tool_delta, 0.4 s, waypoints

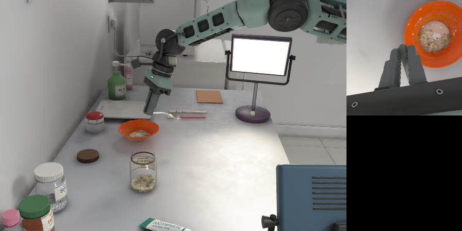R -67 459 1085, -30 95 -13, -41 0 91, 12. Camera 586, 1 40 92, 100 -2 0

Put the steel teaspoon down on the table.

R468450527500474500488
